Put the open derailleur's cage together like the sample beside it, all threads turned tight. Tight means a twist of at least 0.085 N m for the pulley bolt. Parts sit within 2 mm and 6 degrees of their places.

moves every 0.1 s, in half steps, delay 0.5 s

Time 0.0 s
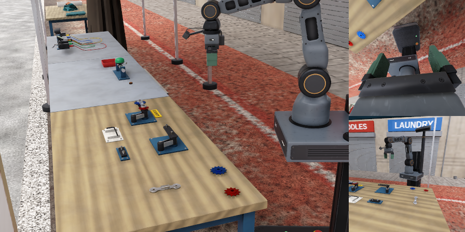C522 R529601631500600500507500600094e610537611

hold
B505500503
B517500512
B533501523
B547501533
R496502499 B554502537
B555502537
B549502533
B538501523
B522500513
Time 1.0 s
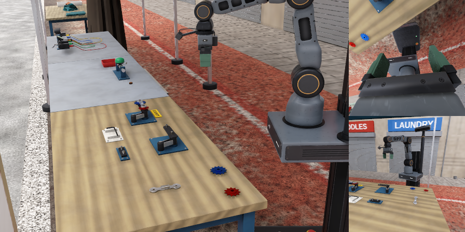C522 R517601626500600500501500600094e598537610

R504498501
hold
hold
hold
hold
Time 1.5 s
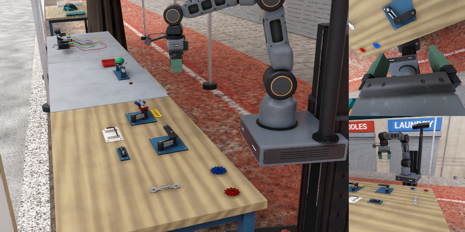C522 R492601613501600500491500600094e576537607

hold
hold
hold
R509510478500500500472
R520522452
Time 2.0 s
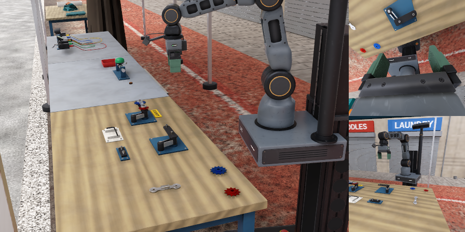C522 R493601613500600500491500600094e576537607

R531536426
R538542411
R542546404
R543546402497502501500
R543548402
R541548400
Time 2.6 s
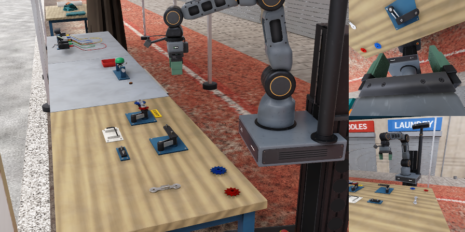C522 R496604607500600500491500600093e579537606

R541548400
R541546402
R543548402
R543548400498502499500
R543548400
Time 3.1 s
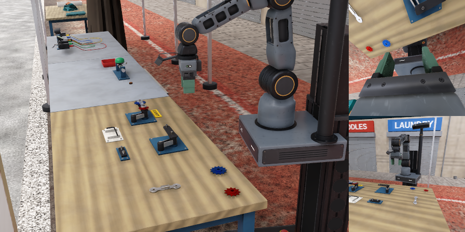C522 R507616582499600500492500600066e583536604

R541548400
R541546402
R541548402
R541550400
R540554404498502499500
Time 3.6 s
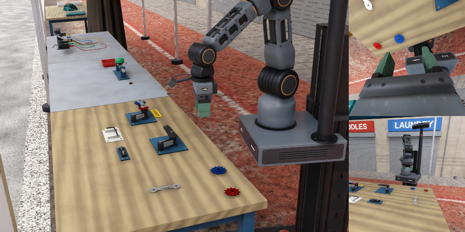C522 R518629557499600500493500600066e578537598

R535566413
R531578426
R522590444
R514594465500502500500
R506578483
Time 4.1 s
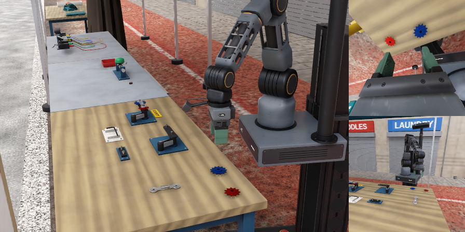C522 R529641532499600500493500600066e571541583

R501554492
R499530497498500499500
R498516499
hold
hold
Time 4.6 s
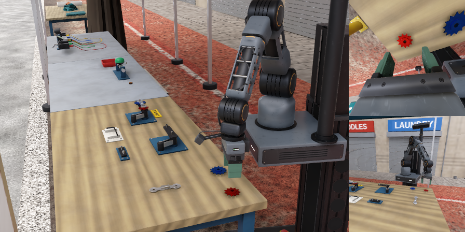C522 R536663518500600501494499600066e565551566

hold
R499512502
R499524502
R499530502
R500526500
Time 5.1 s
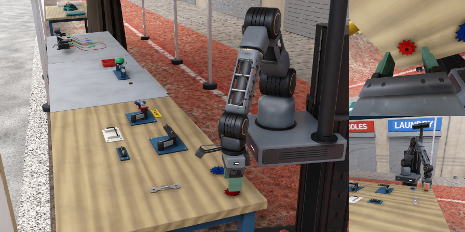C522 R536669517500600500494500600066e563554563

R500520500
R500516500500500500460
R500512500500500500460
R500508500500500500460
R500502500500500500460
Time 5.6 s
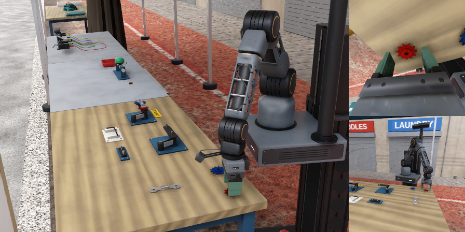C522 R536674517500600500494500600066e561556561

R499500502500500500460
R499500502500500500490
R500500500500500500490
R500500500500500500490
hold
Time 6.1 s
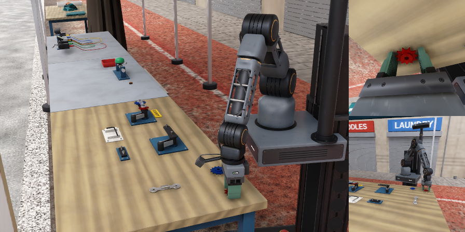C522 R536677517500600500494500600048e561558559

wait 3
R500476500
R500448500
R499418502
R498404508
R484408529
R471424556
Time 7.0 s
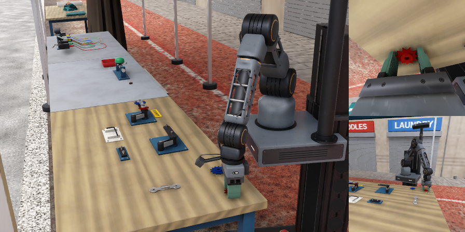C522 R536676517500600500494500600047e561557560

R459456581
R450484593
R447498598
R446500600
R448500601
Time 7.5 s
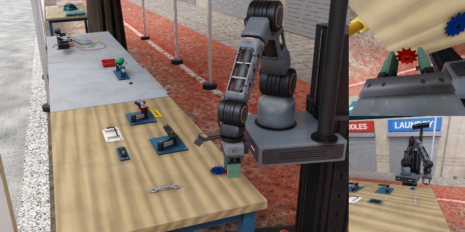C522 R534655521500600500494500600047e567546575

R448502601
R446502600
R446502600
R446502600
R446502600
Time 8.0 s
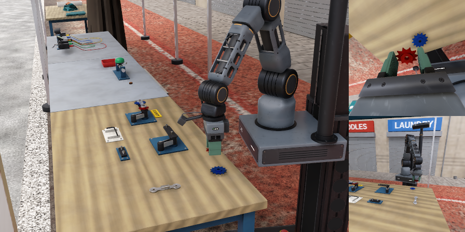C522 R521651545501600500494500600047e565542587

R446500600
R445500602
R447502603
R447504598
R452512589
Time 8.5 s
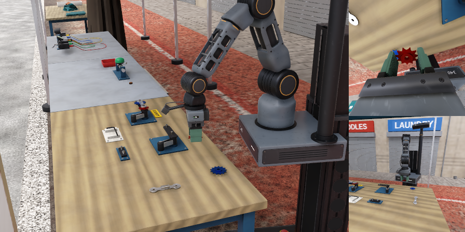C522 R505651573500600499494501600047e561542595

R457522579
R473532550
R486534523
R496526505
R497514501
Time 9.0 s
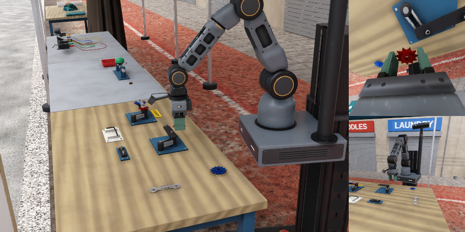C522 R493652596500600499494501600047e553545603

R500506500
hold
hold
hold
R500502500
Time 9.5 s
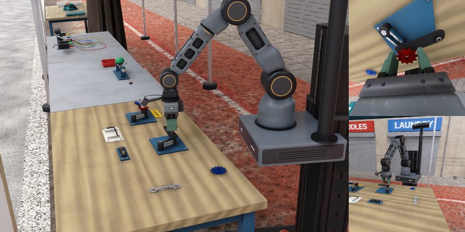C522 R488658605500600500494500600047e547548606

R501506498
R501510498
R501512498
R500514500499500502500
R500512500
R500512500
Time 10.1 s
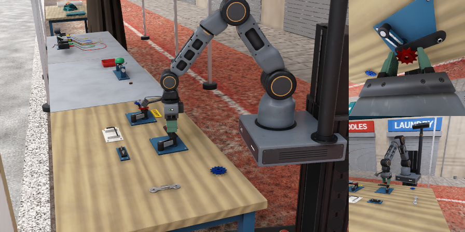C522 R488659605500600500494500600047e547548605

R500512500
R500512500
R500508500
R500504500
hold
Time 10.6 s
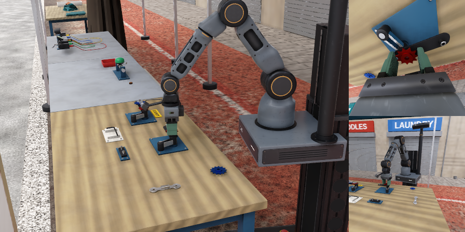C522 R488663604499600500494500600047e545550605

hold
R500502500500500500510
hold
hold
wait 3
R500490500
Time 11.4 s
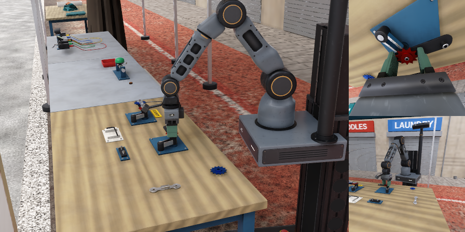C522 R488664604499600500494500600047e544550605

R500470500
R506450494
R518436478500498500500
R532442454501498498517
R548468430501498498500
